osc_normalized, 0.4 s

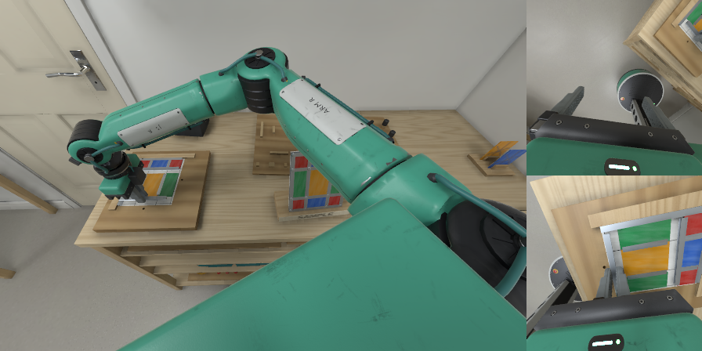R 557 129 56, 0 1 -100, 89 -45 0, 9. L 384 402 274, 0 0 -100, 0 -100 0, 110. Base. Head -28 52. Camera 121 -33 548, 54 -29 -79, -47 -88 0

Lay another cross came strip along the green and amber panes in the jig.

[-0.002, 0.003, -0.105, -0.001, 0.001, 0.014, 1.00, 0.000, 0.000, 0.000, 0.000, 0.000, 0.000, -1.00, 0.000, 0.000, 0.000, 0.000, 0.000]
